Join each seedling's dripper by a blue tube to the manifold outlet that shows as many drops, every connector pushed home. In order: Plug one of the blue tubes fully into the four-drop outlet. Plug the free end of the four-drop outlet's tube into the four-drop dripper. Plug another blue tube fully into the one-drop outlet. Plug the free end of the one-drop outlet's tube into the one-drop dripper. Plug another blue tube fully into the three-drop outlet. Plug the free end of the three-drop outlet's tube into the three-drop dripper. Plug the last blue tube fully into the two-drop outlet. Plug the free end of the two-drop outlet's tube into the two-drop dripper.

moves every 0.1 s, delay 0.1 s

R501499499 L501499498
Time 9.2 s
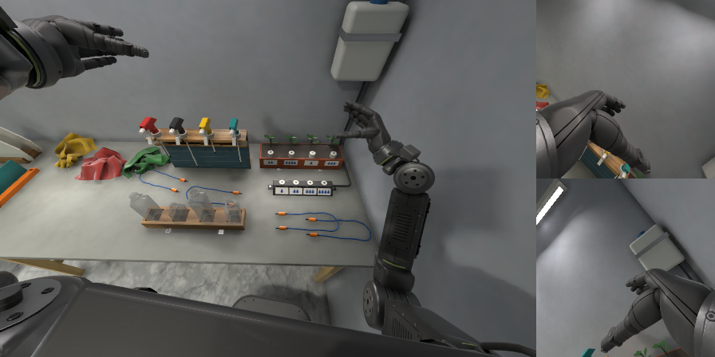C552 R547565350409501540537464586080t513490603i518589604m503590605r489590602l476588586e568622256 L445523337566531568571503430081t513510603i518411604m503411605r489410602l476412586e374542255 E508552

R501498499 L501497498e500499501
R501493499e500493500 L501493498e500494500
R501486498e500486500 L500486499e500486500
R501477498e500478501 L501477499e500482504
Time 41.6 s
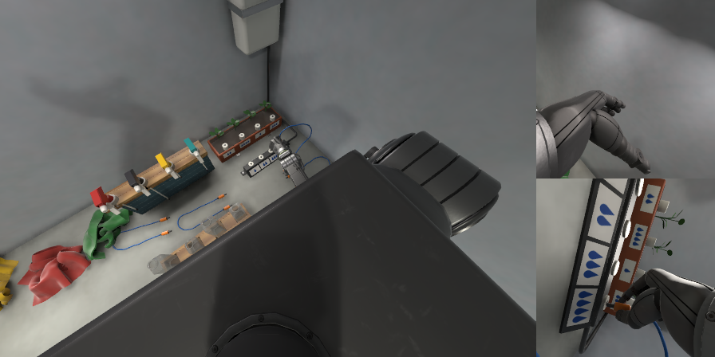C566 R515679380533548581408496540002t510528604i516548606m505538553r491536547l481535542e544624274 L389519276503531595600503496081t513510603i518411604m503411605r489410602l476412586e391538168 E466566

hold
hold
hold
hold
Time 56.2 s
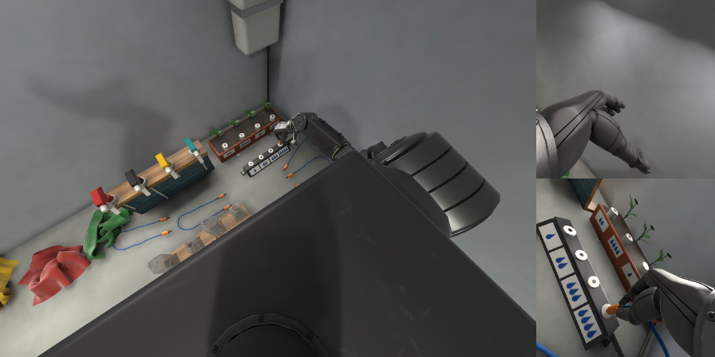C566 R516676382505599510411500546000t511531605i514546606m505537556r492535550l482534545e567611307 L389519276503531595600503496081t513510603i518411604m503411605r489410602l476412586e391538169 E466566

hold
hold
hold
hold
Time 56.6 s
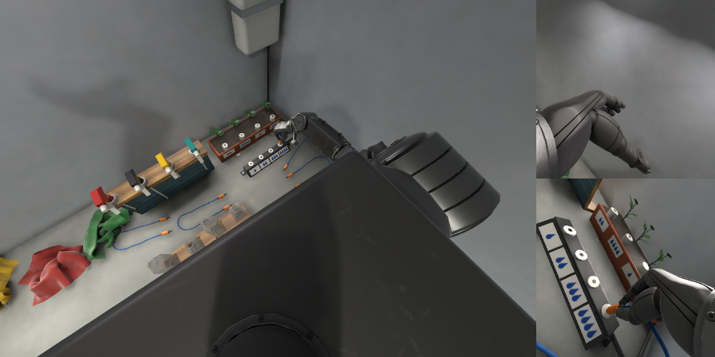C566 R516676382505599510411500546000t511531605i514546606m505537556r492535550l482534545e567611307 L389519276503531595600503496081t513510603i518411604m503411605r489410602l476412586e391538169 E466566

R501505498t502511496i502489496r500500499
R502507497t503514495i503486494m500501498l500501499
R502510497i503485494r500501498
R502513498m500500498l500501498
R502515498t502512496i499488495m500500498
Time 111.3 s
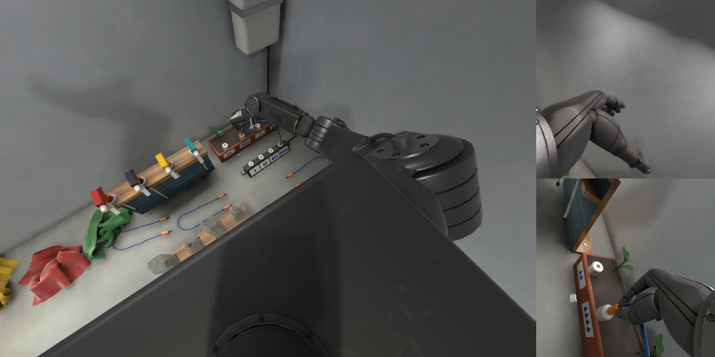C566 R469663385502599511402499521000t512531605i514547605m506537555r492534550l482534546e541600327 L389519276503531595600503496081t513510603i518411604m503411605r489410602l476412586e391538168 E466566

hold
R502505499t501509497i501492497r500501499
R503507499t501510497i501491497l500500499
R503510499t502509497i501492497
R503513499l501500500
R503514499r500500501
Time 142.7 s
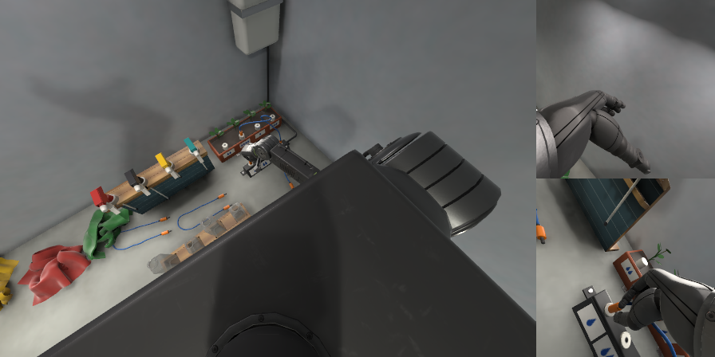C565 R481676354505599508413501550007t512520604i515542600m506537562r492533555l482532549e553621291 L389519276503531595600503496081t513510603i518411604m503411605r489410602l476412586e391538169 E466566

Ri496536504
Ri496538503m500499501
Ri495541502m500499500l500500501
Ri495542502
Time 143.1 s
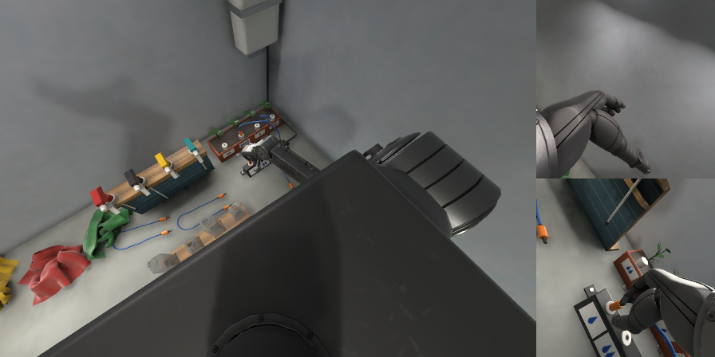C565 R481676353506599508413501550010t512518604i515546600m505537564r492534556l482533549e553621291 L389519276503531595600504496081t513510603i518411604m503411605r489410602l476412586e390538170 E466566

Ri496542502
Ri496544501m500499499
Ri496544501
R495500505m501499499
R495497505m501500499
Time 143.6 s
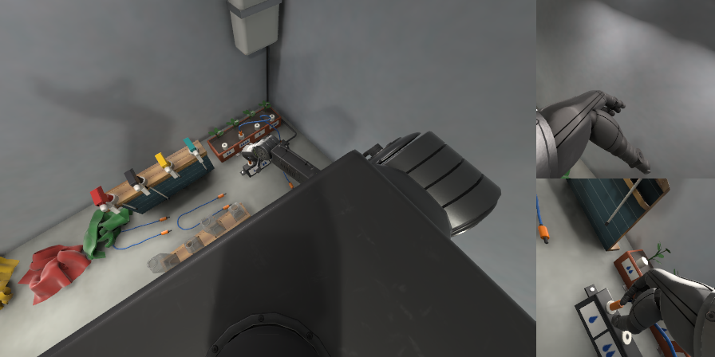C565 R481676353506599508413501550011t512518604i514548601m505536563r492534556l482533550e553621291 L389519276503530595600504496081t513510603i518411604m503411605r489410602l476412586e390538170 E466566

R494491505
R494484504
R498479501i501492501m499500500
R501475498i502475503
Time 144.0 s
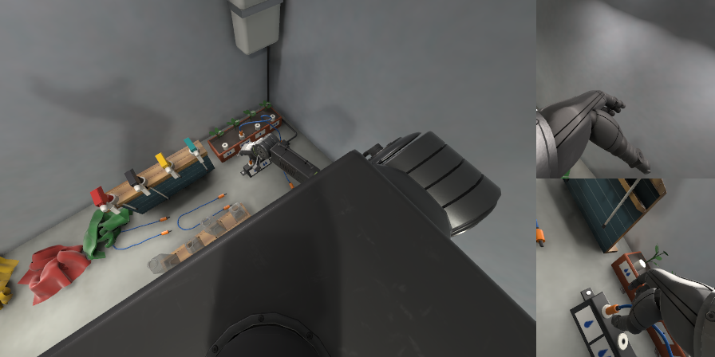C566 R481673353505599508413501550032t512518604i510589602m506536562r492534556l482533550e554621290 L389519276503531595600503496081t513510603i518411604m503411605r489410602l476412586e392538168 E466566

R502477496i502475502
R502482497
R501489499
R500495500i500498500
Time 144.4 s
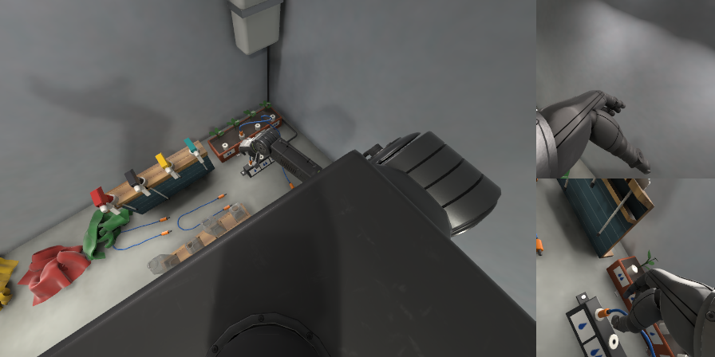C566 R480666353505599509413500550018t512518604i513563605m505536562r492534556l482533550e555621290 L389519276503531595600503496081t513510603i518411604m503411605r489410602l476412586e391538169 E466566

hold
hold
Ri500499500
hold
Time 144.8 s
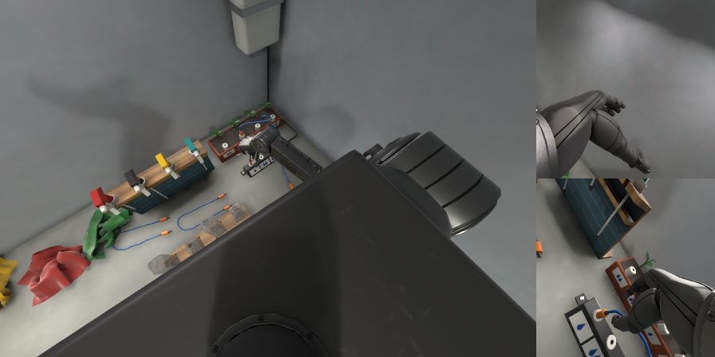C566 R480665353505599509413500550018t512518604i513561605m505536562r492534556l482533550e555620290 L389519276503531595600503496081t513510603i518411604m503411605r489410602l476412586e392538168 E466566

hold
hold
R503498499502498499500
R507496498503495498500
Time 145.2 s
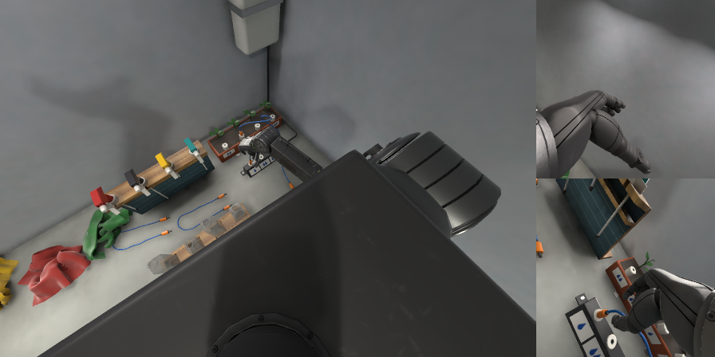C566 R480665353505599509413500550017t512518604i513561605m505536562r492534556l482533550e555620290 L389519276503531595600503496081t513510603i518411604m503411605r489410602l476412586e391538168 E466566

R516493495506490497500
R525492492508485496500
R534493489509480497500
R541497488507478498500
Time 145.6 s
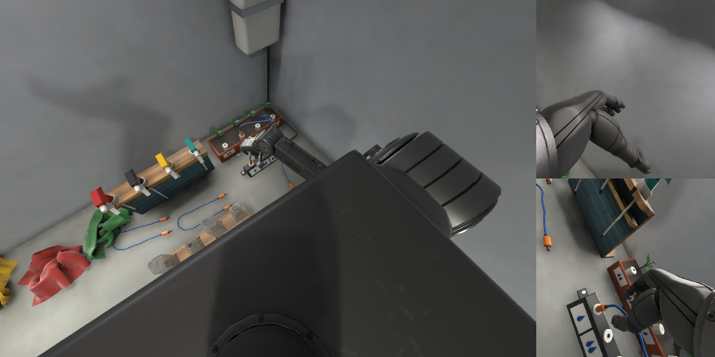C566 R484663352507599515409500541017t512518604i513561605m505536562r492534556l482533550e561619291 L389519276503531595600503496081t513510603i518411604m503411605r489410602l476412586e392538168 E466566

R545501488502477500500e554473509
R546504488496477501500e551468515
R544506489489478501500e542467520
R541508490485480501500
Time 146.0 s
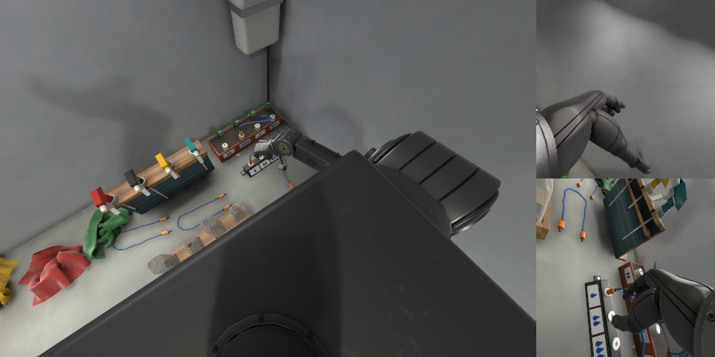C566 R499663347503598520401500513017t512518604i513561605m505536562r492534556l482533550e582608295 L389519276503531595600503496081t513510603i518411604m503411605r489410602l476412586e391538169 E466566

R537510492481483500500
R533512492480485500500
R530514492479486499500
R528515492478487498500
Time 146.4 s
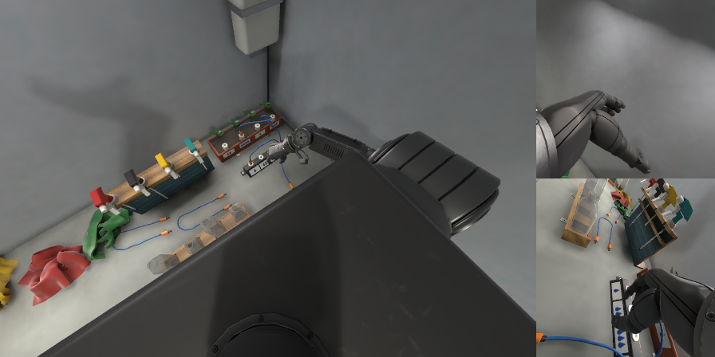C566 R510666344501600503400501495017t512518604i513561605m505536562r492534556l482533550e586602300 L389519276503531595600503496081t513510603i518411604m503411605r489410602l476412586e391538168 E466566

R526519490478488497500
R525522489478488496500e481503518
R523527487479489496500e479502520
R521530487482491496500e477501522
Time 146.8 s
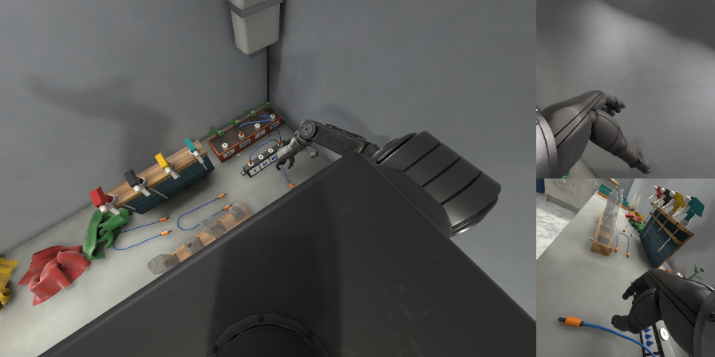C566 R519673340505598478402500480017t512518604i513561605m505536562r492534556l482533550e583602305 L389519276503531595600503496081t513510603i518411604m503411605r489410602l476412586e391538168 E466566

R516528489488494497500e482499517
R512522491494497498500e489499512
R507513494e495499506
Re499499503
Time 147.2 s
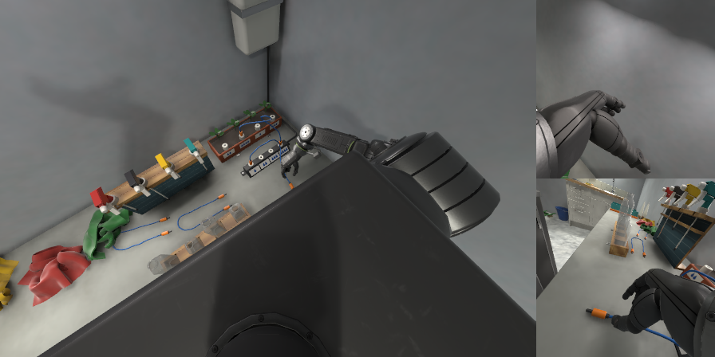C566 R525683336511592463404499472017t512518604i513561605m505536562r492534556l482533550e577602311 L389519276503531595600503496081t513510603i518411604m503411605r489410602l476412586e391538168 E466566

hold
hold
hold
R501502498500499500500t500502500i500498500
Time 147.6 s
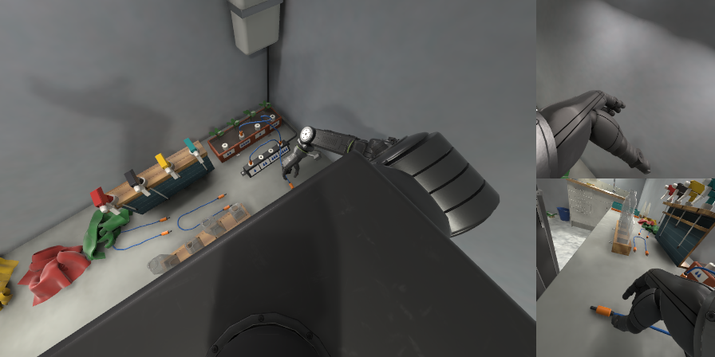C566 R526683335511592463404500472017t512518604i513561605m505536562r492534556l482533550e577602311 L389519276503531595600503496081t513510603i518411604m503411605r489410602l476412586e391538168 E466566

R502505495500498501500t500504500i500496500
R503511491500497503500t500501500i500498500
R504515487500496504500t500504499i500495499
R505518486500496505500t500499500i499500500
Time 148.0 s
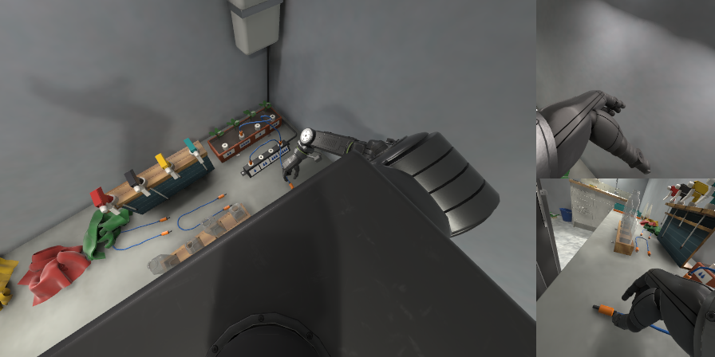C566 R527687333510592463405497469013t513521604i513558605m505536562r492534556l482533550e576603310 L389519276503531595600503496081t513510603i518411604m503411605r489410602l476412586e391538168 E466566

R505517487501496504500
R504514490
R503511493
R502508495
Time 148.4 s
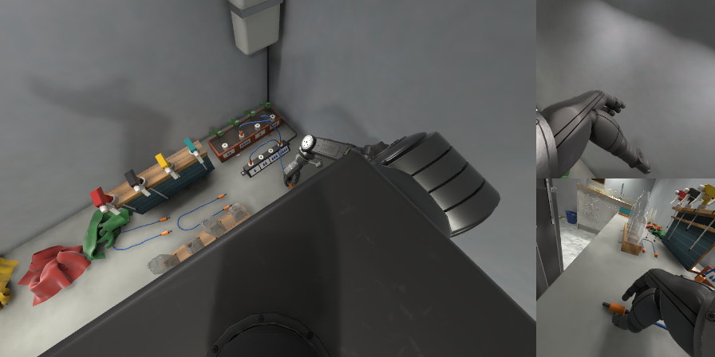C566 R528692330508593464406494466014t512520604i512559605m505536562r492534556l482533550e574606308 L389519276503531595600503496081t513510603i518411604m503411605r489410602l476412586e391538168 E466566

R502505497t500502500i500497500
R501503498t500504500i500495500
R501502498i500495500
Rt500504500i500494500
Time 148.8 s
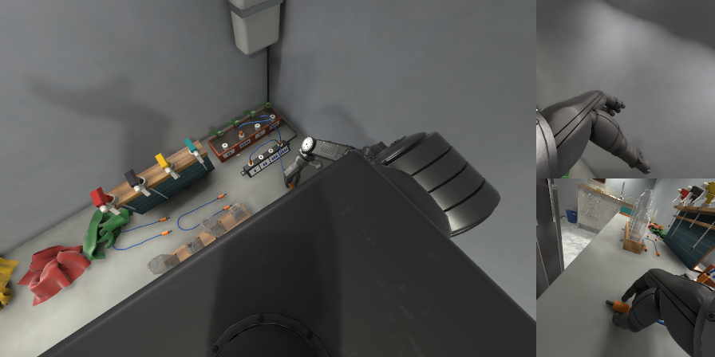C566 R528693330508593464406495465011t513522604i512555605m505536562r492534556l482533550e573606308 L389519276503531595600503496081t513510603i518411604m503411605r489410602l476412586e391538168 E466566

R500502498t500504500i501494500
Rt500504500i501494500
Rt500504500i501494500
R500498498t499505500i500494500
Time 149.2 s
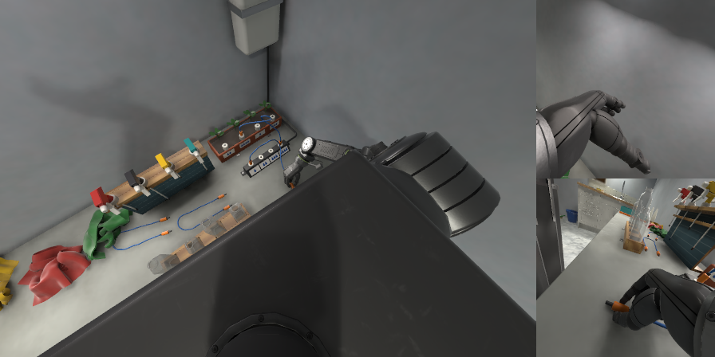C566 R528693330508593464406495465006t513524605i513549606m505536562r492534556l482533550e573606308 L389519276503531595600503496081t513510603i518411604m503411605r489410602l476412586e391538168 E466566

R500493498t499503500i500497500
R500485498t500506498i501493497m500500499r500500499l500500499
R501478499t501511496i502488494m501500497r500500497l501500498
R501478499t501508498i501492497
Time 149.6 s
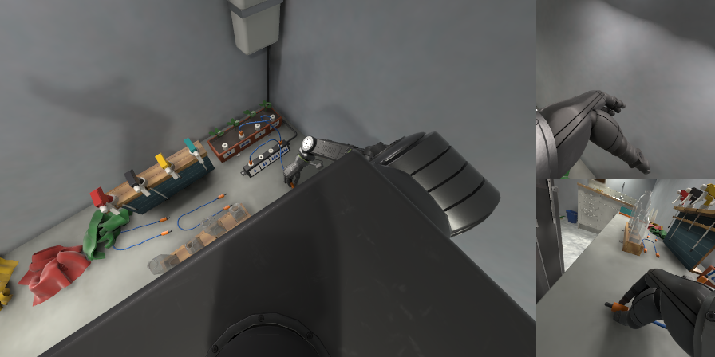C566 R528690329508593464406495465004t513525605i513547606m505536562r492534555l482533550e575605308 L389519276503531595600503496081t513510603i518411604m503411605r489410602l476412586e391538168 E466566

R501483499t501509497m500500497l501500498
R500490499t501508498m500500497r500500498l500500498
Rt501507498r500500498l500500498
Rm500500497r500500498l500500498
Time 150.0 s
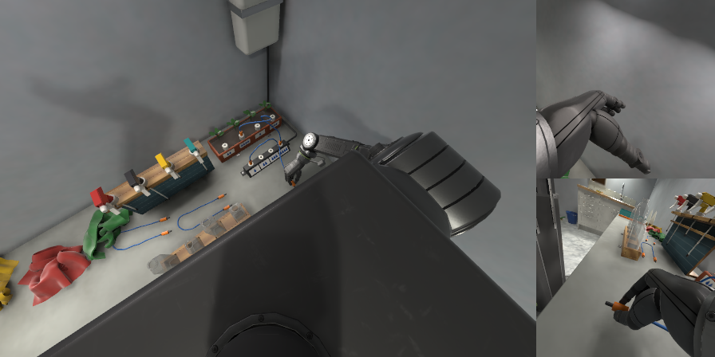C566 R528685329508593464406495465003t513526604i513547606m505536558r492534552l482533547e580602308 L389519276503531595600503496081t513510603i518411604m503411605r489410602l476412586e391538168 E466566

Rr500500498
hold
Rm500501498r500501498l500501499
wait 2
R501492500500501501500t501511497i502489495r499501499l500501499
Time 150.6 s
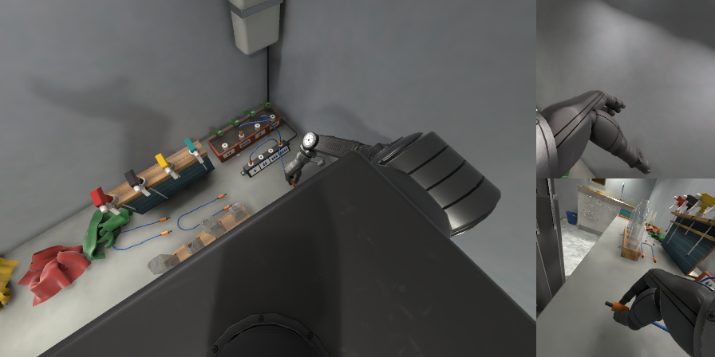C566 R528685329508593464406494465004t513525604i513547606m505537554r492534549l482534545e580602308 L389519276503531595600503496081t513510603i518411604m503411605r489410602l476412586e391538168 E466566

R500482501501502502500t502513496i503487494m500500499
R499465504504504505500t502514496i503486495r500501499l500501499
R497451507506506508500i502487495r500501499l500501499
R495440512509508512500t502517495i501484493
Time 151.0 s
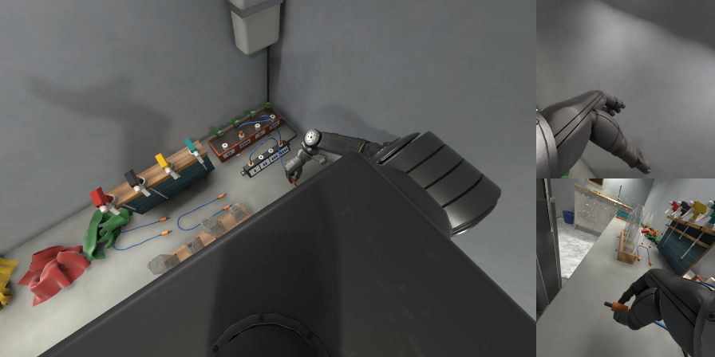C566 R527676330502594467405492469003t513526604i516546606m505537553r492536548l482535544e587597307 L389519276503531595600503496081t513510603i518411604m503411605r489410602l476412586e391538168 E466566

R493437515511510515500t502519494i501481491e538462496
R491440518513511516500t503522492i503479490
R489445520515511517500t504525490i505477488
R487452523516511516500t504527488i505474486
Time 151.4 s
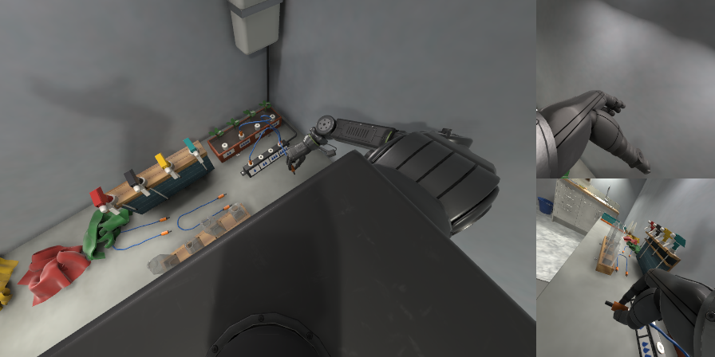C566 R524656337483597482405479478003t513526604i514546605m505537553r492536548l482535543e598585306 L389519276503531595600503496081t513510603i518411604m503411605r489410602l476412586e391538169 E466566

R487458524517510516500t504528487i506473484
R486464526518510515500r500500499
R485468526519510514500m500501499
R484473528520510512500
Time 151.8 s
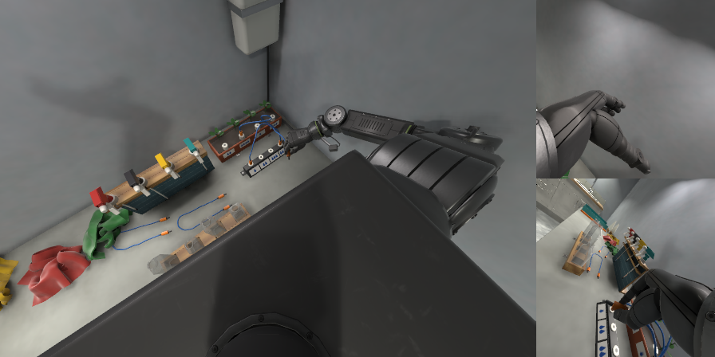C566 R518643346466594504407467483002t514527604i514546605m505538553r492536547l482535543e602582302 L389519276503531595600503496081t513510603i518411604m503411605r489410602l476412586e391539169 E466566

R483477529521510510500e499509492
R482481530522509507500
R481484530522509505500
R480488530523510503500
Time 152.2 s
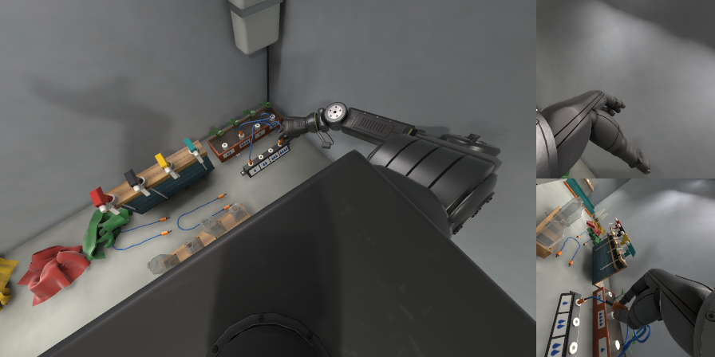C566 R512635357459586530409462484003t514527604i514546605m505538552r492536547l482535543e601585301 L389519276503531595600503496081t513510603i518411604m503411605r489410602l476412586e391539169 E466566

R480492530523511501500
R479496531523512499500
R479499530522512497500e486504518
R479502529521511496500e477525504
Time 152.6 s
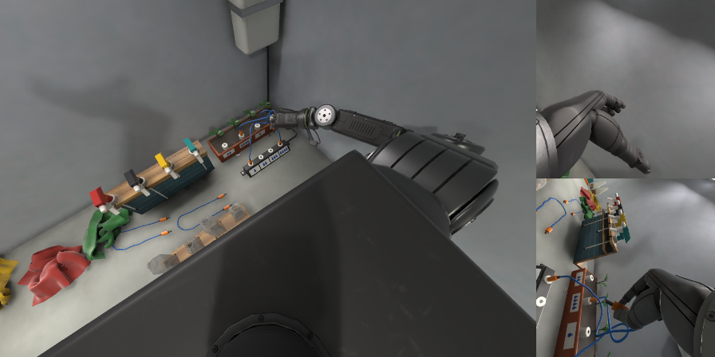C566 R505634369466575556406467487003t514527604i514546605m505538552r492536547l482535543e598587305 L389519276503531595600503496081t513510603i518411604m503411605r489410602l476412586e391539169 E466566

R479504528521511495500e465550485
R480509529520513493500e451565472
R481513530519515492500e440566469
R481518530518516491500
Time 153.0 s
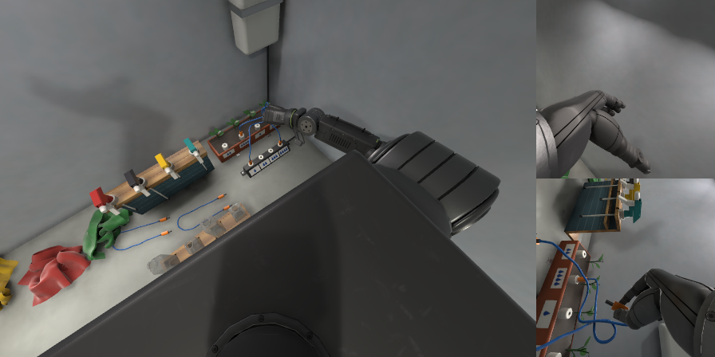C566 R499636379479562576403475493003t514527604i514546605m505538552r492536547l482535543e584604299 L389519276503531595600503496081t513510603i518411604m503411605r489410602l476412586e391538168 E466566

R480522529517516491500
R480529529517517490500
R480535529516517490500
R480542526514515491500
